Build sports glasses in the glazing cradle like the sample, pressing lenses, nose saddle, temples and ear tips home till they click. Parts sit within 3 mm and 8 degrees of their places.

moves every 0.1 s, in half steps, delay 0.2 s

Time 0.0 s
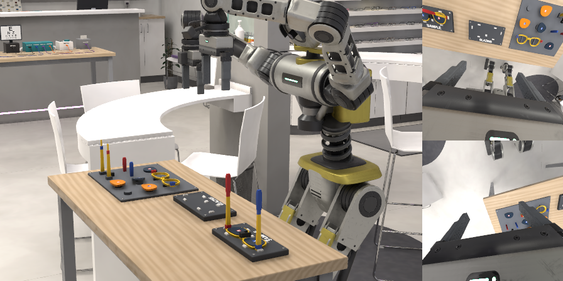C512 R489584796500600500540500408110e498542866 L506565699500600500460500592110e573523676

hold
B500500504
B501500513
B502500526
L500500498 B503500540
R500500498 B503500552
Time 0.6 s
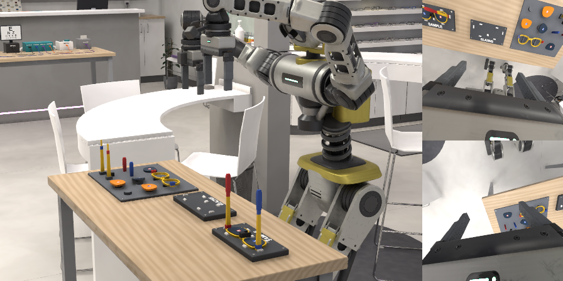C512 R488584792500600500543500410110e495542862 L508565695500600500457500590110e577523675

R500500498 L502500499 B504500561
R500500498 L502500499 B505500568
B505501573
R500500498 B505501576
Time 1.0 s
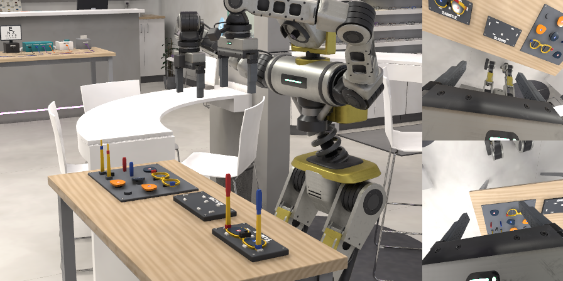C512 R486584773500600500558500419110e480542844 L524565682500600500441500581110e594523674

B505500576
B505500574
B504500569
B504500562
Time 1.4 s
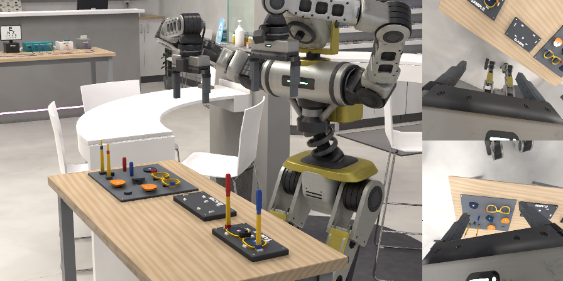C512 R489584749500600500575500434110e467542817 L546565669500600500425500566110e617523677

B504500552
B503500541
R498500501 B502500529
B501500515
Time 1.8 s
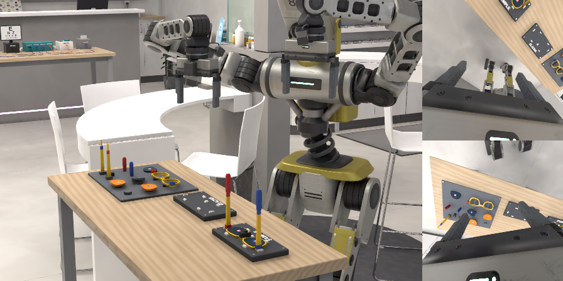C512 R494584732500600500585500447110e462542796 L563565662500600500415500553110e632523682

L498500501
L496500501
R500500502
hold
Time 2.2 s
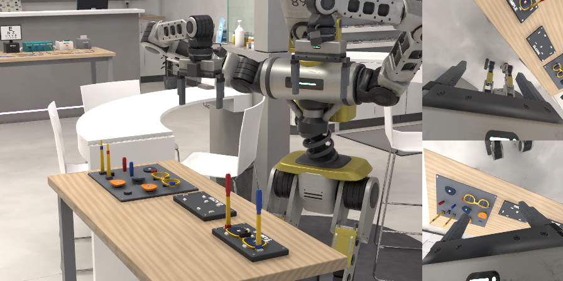C512 R495584730500600500586500449110e461542793 L566565662500600500414500551110e634523683

R500500500
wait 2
R487510501500512500460
R470524503500524500460
R449548506500534500460
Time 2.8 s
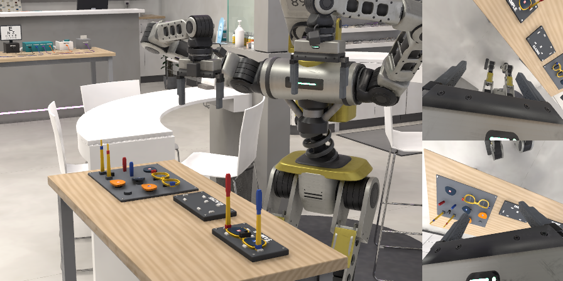C512 R495584730500600500586500449109e461542793 L566565662500600500414500551110e634523683

R432568507500538500472
R428580506500538500500
R430584507500536500500
R441590506500534500500e493534527
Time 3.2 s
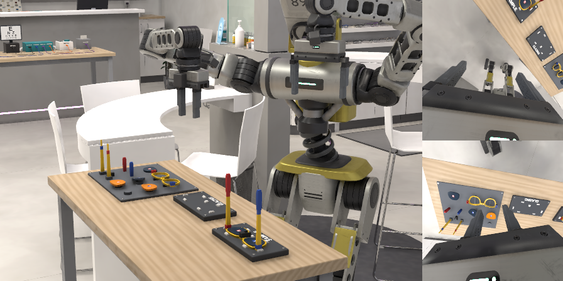C512 R483595732500600500570500429042e458551800 L566565662500600500414500551110e634523683

R451594504500530500500
R466584504500522502500
R479570503500516502500
R489554501500510500500
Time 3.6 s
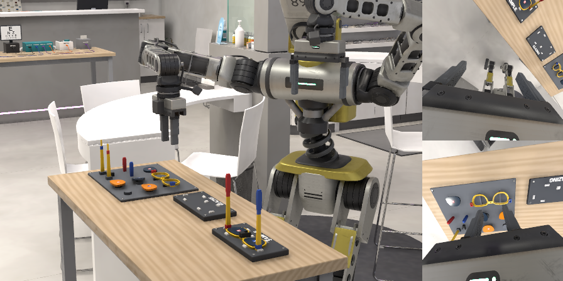C512 R471615733501600500551500414042e457558803 L566565662500600500414500551110e634523683

R496540501500506500500
R498526500
R500516500
R500510500
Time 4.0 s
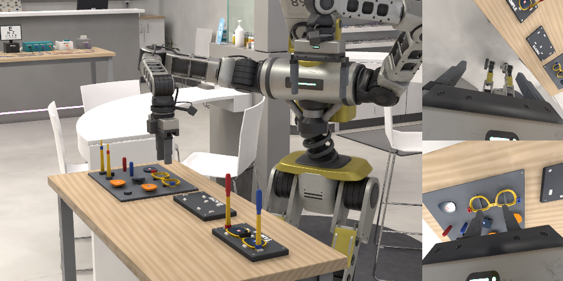C512 R469626733500600500545500411042e456561803 L566565662500600500414500551110e634523683

hold
hold
hold
R500518500
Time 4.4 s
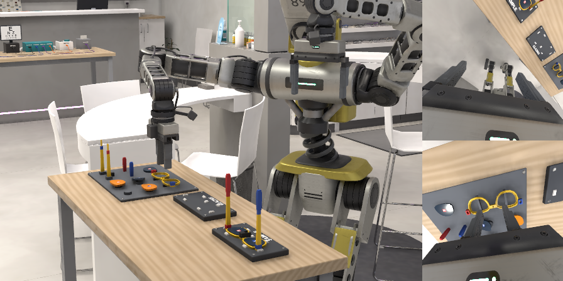C512 R469628733500600500545500411042e456562803 L566565662500600500414500551110e634523683

R500534500
R500540500500502500500
R502534500
R502524500
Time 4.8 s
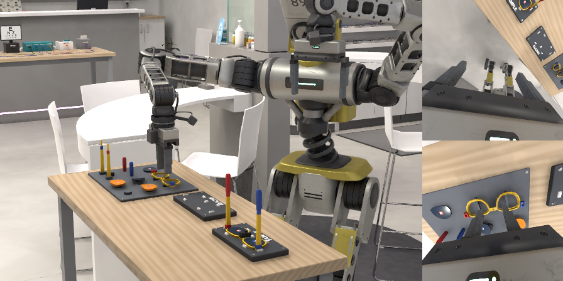C512 R469633733500600500545500411042e456563802 L566565662500600500414500551110e634523683

R500514500
R500508500
R500504500
R500502500
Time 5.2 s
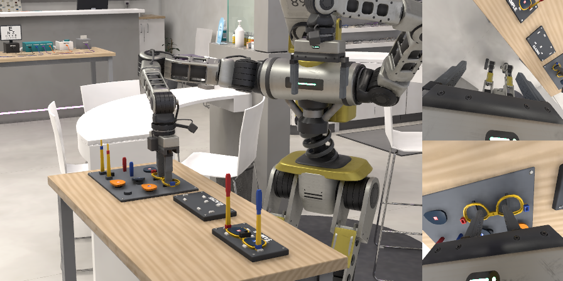C512 R469637733500600500544500410042e456564802 L566565662500600500414500551110e634523683

Re500492498
hold
hold
R500500500500500500483
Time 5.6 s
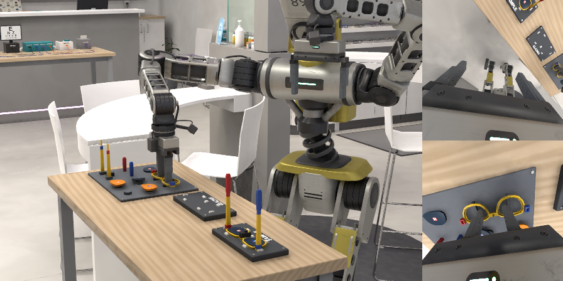C512 R469637733500600500544500410042e456563801 L566565662500600500414500551110e634523683

hold
hold
hold
hold
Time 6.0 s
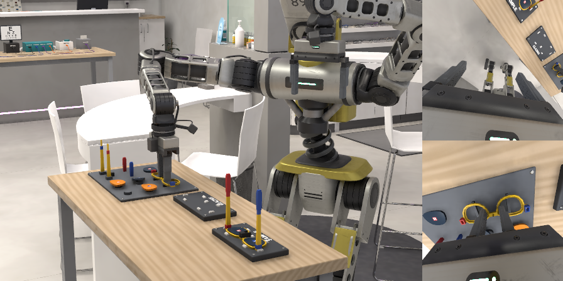C512 R469637733500600500544500410028e456563801 L566565662500600500414500551110e634523683

R500500500500500500496
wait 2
R504482491
R513466474
R530464438
R547472403
R558482387
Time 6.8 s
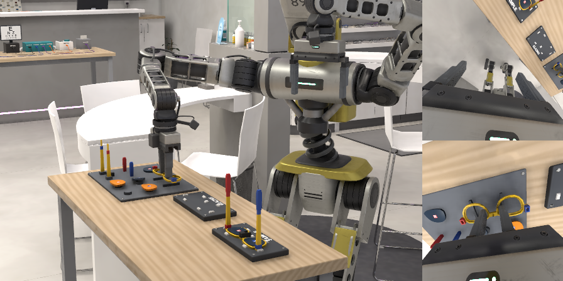C512 R472632727500600500544500410028e456561795 L566565662500600500414500551110e634523683

R559490383e530482375
R559496383e541486378
R558500385
R550504401
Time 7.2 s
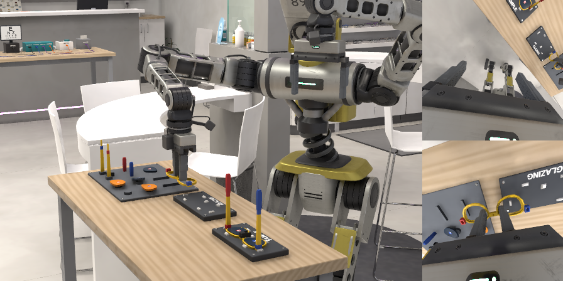C512 R486629699500600501544501410028e462557768 L566565662500600500414500551110e634523683

R539506421
R527508441
R519512457
R510514476
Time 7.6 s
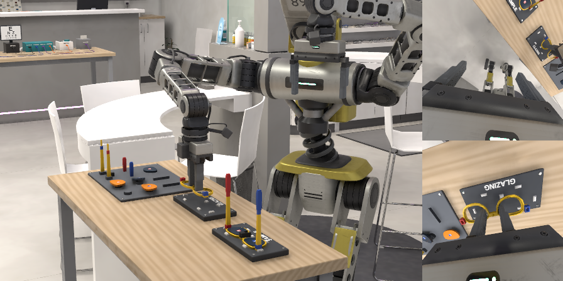C512 R494631683500600501544501410028e472559750 L566565662500600500414500551110e634523683

R504512491
R500510498498500501500
hold
hold
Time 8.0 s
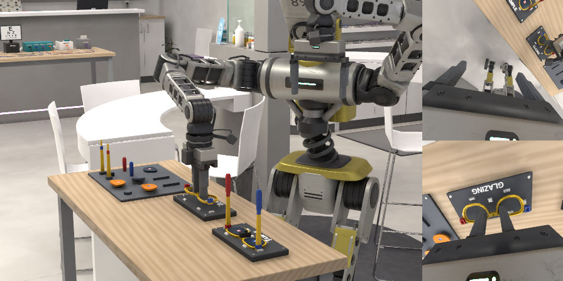C512 R495633681500600500544500410028e474561747 L566565662500600500414500551110e634523683

hold
R498510500500500498500
R498520501502500499500
R500522502
R502516500
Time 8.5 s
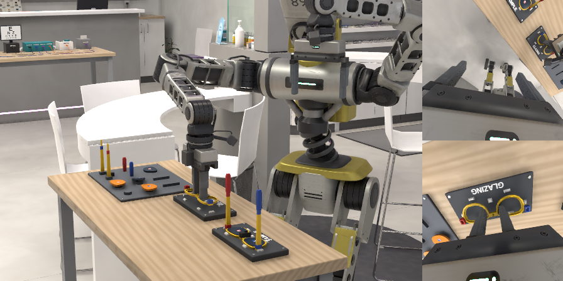C512 R495635681500600500544500410028e474562747 L566565662500600500414500551110e634523683

R500510500
R500506500
hold
R500502500
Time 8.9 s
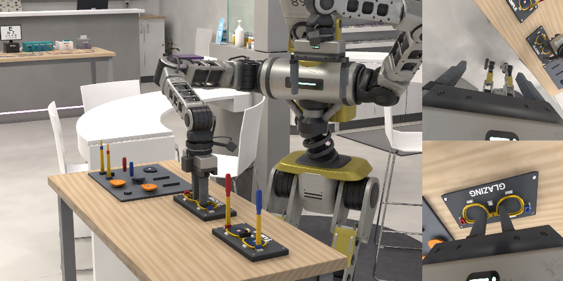C512 R495638681500600500545500410028e474563747 L566565662500600500414500551110e634523683

hold
hold
R500502500500500500523
hold
hold
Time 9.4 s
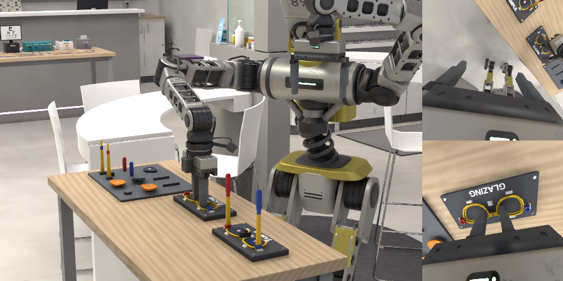C512 R495638681500600500544500410045e474563747 L566565662500600500414500551110e634523683

hold
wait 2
R497482503498508500505
R491466510496520499500
R473460534492544500500
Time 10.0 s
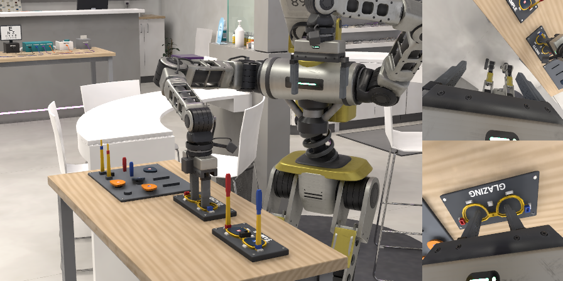C512 R495636681500600499541499409056e473563747 L566565662500600500414500551110e634523683

R452466560488568499500
R434474582486580497500e444470607
R427482593487580493500
R424488596486580490500
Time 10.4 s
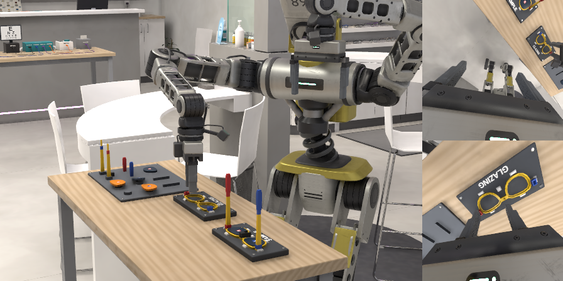C512 R485630693499600492500492400056e464557763 L566565662500600500414500551110e634523683

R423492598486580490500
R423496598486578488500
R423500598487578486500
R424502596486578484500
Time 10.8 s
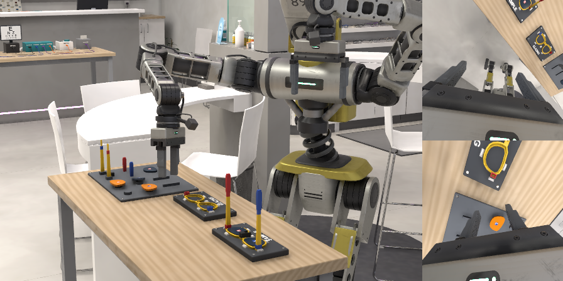C512 R467627716499598480438483423056e456559793 L566565662500600500414500551110e634523683

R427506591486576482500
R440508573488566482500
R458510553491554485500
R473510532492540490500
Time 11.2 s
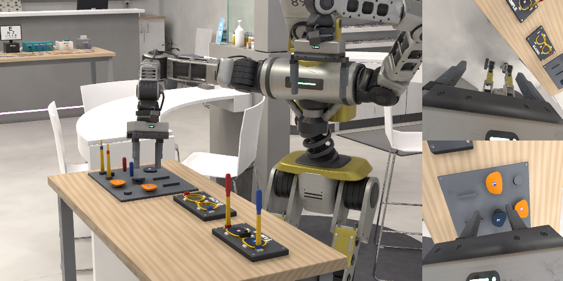C512 R454628732498596471408487462056e459568820 L566565662500600500414500551110e634523683

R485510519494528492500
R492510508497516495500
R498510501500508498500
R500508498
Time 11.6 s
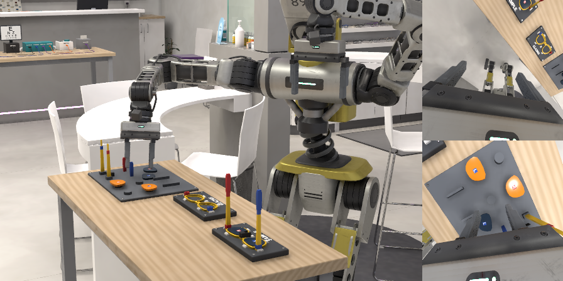C512 R450631737498594467402492484056e462571826 L566565662500600500414500551110e634523683

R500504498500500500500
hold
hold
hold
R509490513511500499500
